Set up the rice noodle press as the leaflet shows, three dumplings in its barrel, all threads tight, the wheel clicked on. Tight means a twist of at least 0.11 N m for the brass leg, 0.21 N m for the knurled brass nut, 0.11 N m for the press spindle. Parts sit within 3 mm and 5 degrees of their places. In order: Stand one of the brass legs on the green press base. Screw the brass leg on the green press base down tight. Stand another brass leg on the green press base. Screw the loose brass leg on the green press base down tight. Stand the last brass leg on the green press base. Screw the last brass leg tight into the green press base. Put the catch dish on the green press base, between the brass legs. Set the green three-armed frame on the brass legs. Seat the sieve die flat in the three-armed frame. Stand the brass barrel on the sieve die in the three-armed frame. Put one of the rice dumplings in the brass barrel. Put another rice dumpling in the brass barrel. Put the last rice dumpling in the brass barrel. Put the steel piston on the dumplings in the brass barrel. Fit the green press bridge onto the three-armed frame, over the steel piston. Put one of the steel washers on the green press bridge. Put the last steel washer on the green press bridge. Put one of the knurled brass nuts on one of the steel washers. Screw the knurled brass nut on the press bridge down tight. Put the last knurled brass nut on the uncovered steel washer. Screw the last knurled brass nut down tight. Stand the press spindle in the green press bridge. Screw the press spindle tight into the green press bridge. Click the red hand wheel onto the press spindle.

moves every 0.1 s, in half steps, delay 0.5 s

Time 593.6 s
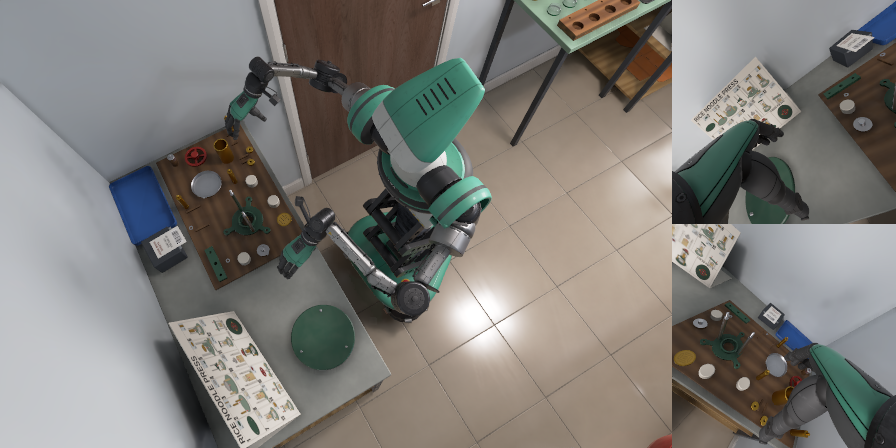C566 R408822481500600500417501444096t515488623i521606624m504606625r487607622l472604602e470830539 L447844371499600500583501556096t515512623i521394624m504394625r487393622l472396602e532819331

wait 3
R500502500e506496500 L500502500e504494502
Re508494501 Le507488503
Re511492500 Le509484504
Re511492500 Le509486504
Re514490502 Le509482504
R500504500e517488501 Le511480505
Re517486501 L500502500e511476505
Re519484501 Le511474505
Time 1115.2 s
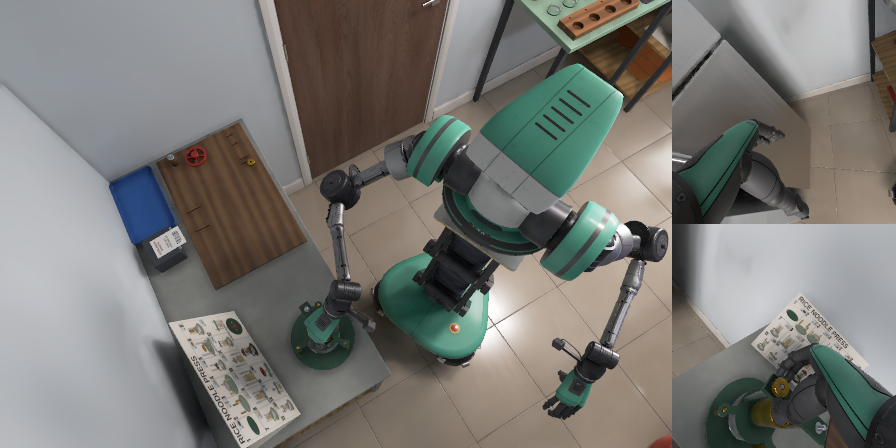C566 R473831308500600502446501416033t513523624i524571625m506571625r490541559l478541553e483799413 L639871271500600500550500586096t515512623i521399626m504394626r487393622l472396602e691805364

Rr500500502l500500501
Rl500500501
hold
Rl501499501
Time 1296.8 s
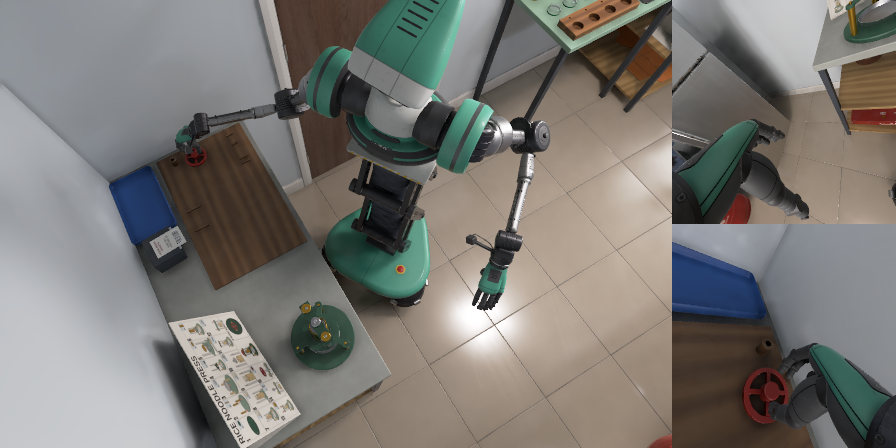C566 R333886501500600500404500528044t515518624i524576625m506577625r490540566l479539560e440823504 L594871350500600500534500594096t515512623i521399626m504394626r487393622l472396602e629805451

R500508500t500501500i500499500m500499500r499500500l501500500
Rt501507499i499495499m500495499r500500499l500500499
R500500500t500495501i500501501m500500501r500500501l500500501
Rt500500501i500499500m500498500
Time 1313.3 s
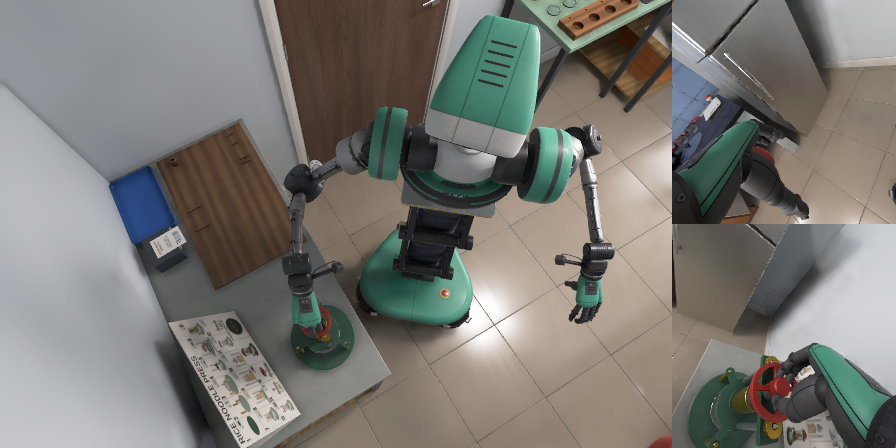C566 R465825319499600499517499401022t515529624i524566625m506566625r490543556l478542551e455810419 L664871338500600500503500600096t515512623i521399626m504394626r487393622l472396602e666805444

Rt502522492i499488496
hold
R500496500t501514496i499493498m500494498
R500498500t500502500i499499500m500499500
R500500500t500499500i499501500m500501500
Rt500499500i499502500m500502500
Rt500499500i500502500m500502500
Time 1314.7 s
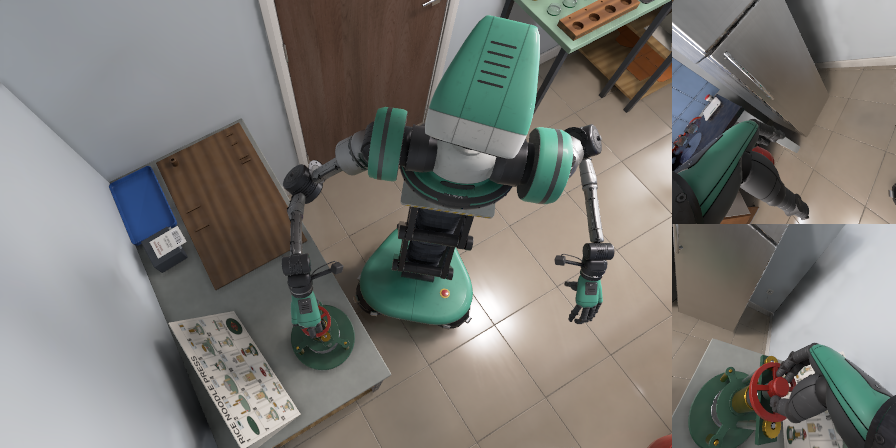C566 R465824319499600499517500401029t516525625i524570626m506569626r490543556l478542551e455810419 L664871337500600500503500600096t515512623i521399626m504394626r487393622l472396602e666805444

Rr500500502
Rr500500502
Rr500500502l501500501
Rr500500502
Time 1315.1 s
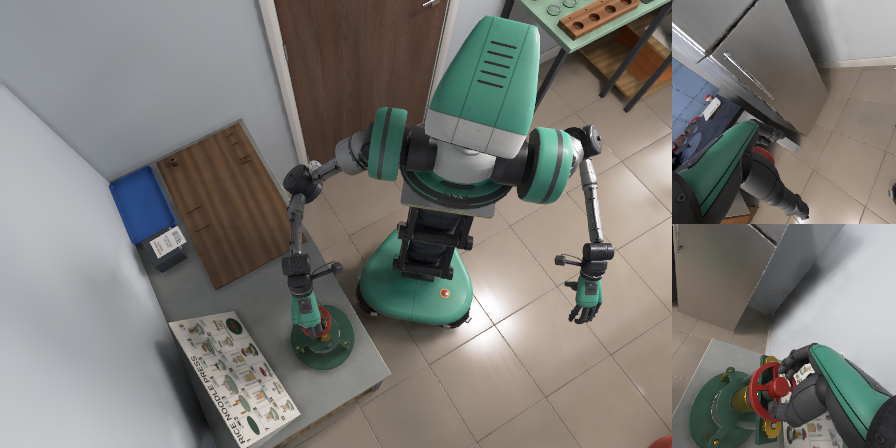C566 R465824319499600499517500401042t515518625i524575626m506575626r490541562l478540556e455810419 L664871337500600500503500600096t515512623i521399626m504394626r487393622l472396602e666805444

R500498500l500500501
R500490500l500499501
R500480500
R497470501
R493462501t499498500i500503500m501503500
R479460504500502500500t499492500i500508500m501509500
R465464507t500487500i500513500m500514500
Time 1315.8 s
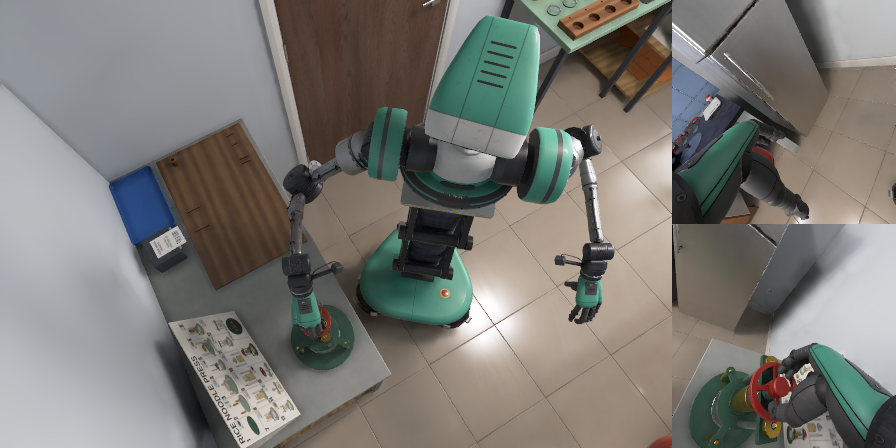C566 R465824319499600500517500401042t516518625i524575626m506575626r490540566l478540559e455810419 L664871337500600500503500600096t515512623i521399626m504394626r487393622l472396602e666805444

R448470511t500483500i500516500m500517500
R431478515t500482500i500518500m500517500
R421486517t500482498i500514500m500517500
R420488516i500510499m500512500
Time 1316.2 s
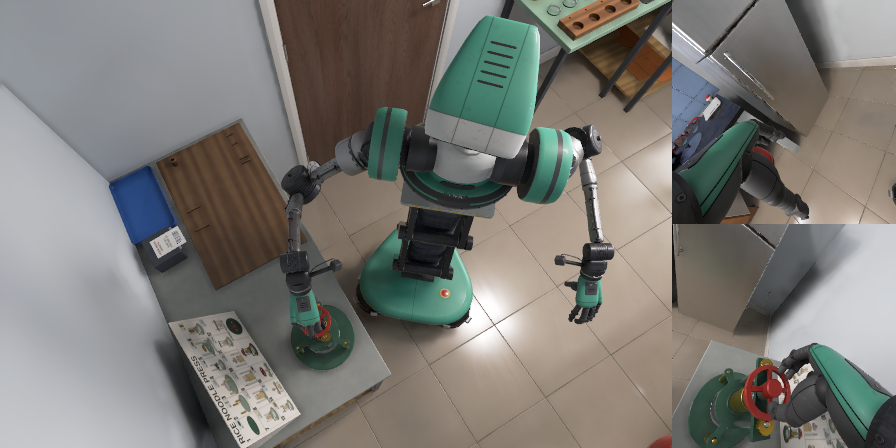C566 R464817319498600499517500401045t515517625i524577626m506577626r490540566l478539559e453807417 L664871337500600500503500600096t515512623i521399626m504394626r487393622l472396602e666805444

R427490515i500506498m500507499
R436490513
R452494511
R469496507i500503499
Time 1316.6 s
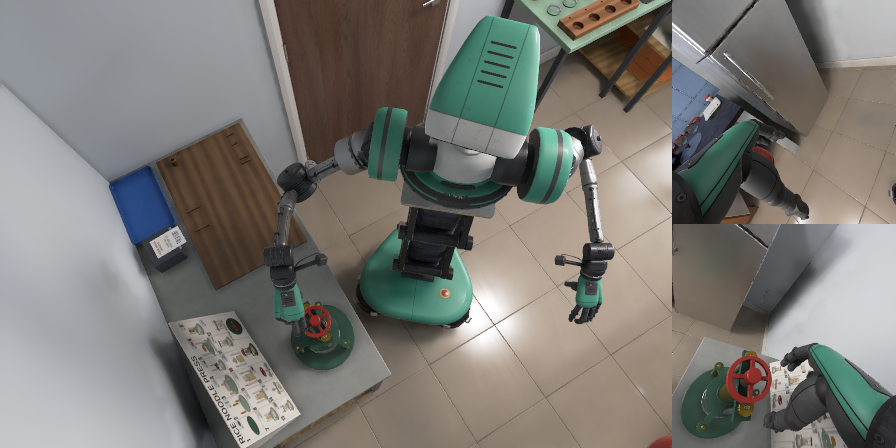C566 R451811322499600499516500401086t515496625i524598626m506597626r490540566l478539559e450803419 L664871337500600500503500600096t515512623i521399626m504394626r487393622l472396602e666805444

R483498504
hold
hold
hold
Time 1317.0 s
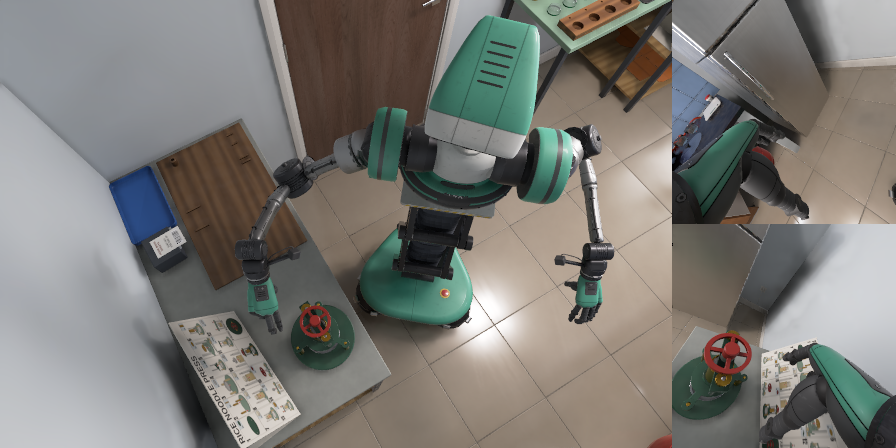C566 R436809325499600499516500401096t515488623i524602625m506606625r490540566l478539559e449800419 L664871337500600500503500600096t515512623i521399626m504394626r487393622l472396602e666805444

hold
hold
R503500499
hold
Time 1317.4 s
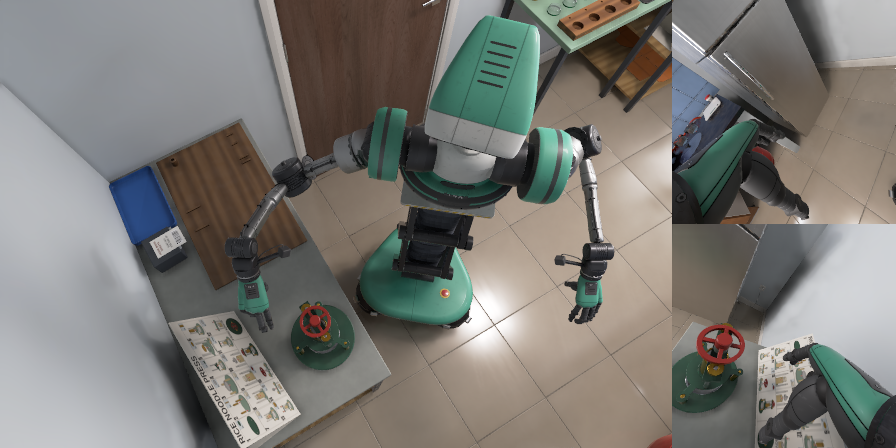C566 R433809325499600500516500401096t515488623i524605625m506606625r490540566l478539559e448799420 L664871337500600500503500600096t515512623i521399626m504394626r487393622l472396602e666805444

hold
hold
hold
hold
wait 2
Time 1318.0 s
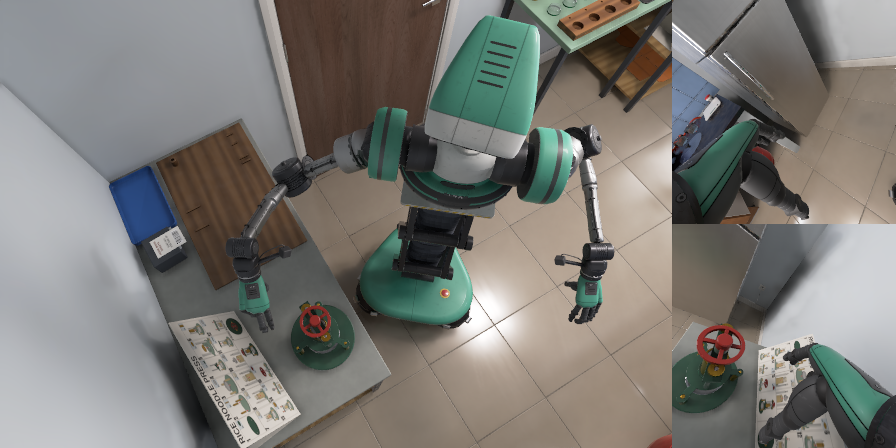C566 R433809325499600500516500401096t515488623i524605625m506606625r490540566l478539559e448800420 L664871337500600500503500600096t515512623i521399626m504394626r487393622l472396602e666805444

hold
hold
hold
hold
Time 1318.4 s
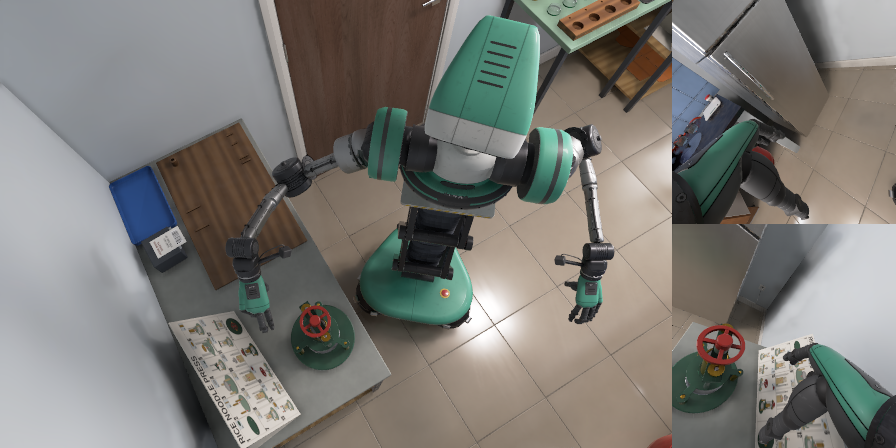C566 R433809325499600500516500401096t515488623i524605625m506606625r490540566l478539559e448800419 L664871337500600500503500600096t515512623i521399626m504394626r487393622l472396602e666805444

hold
hold
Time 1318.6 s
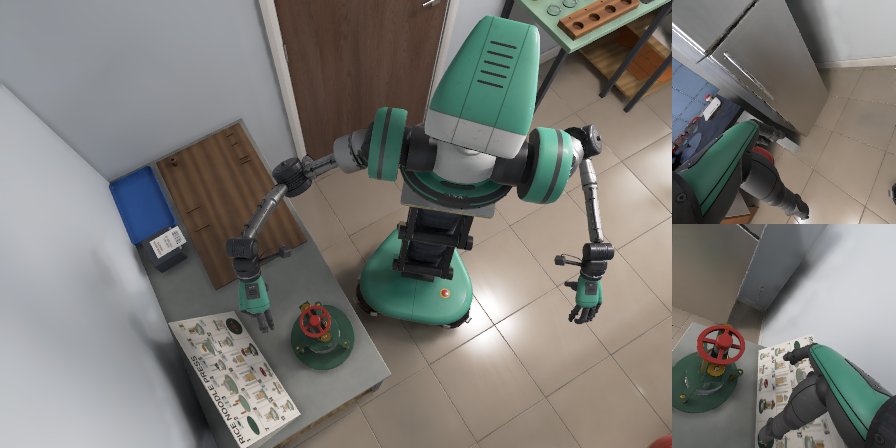C566 R433809325499600500516500401096t515488623i524605625m506606625r490540566l478539559e448800419 L664871337500600500503500600096t515512623i521399626m504394626r487393622l472396602e666805444

hold
hold
hold
hold
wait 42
done
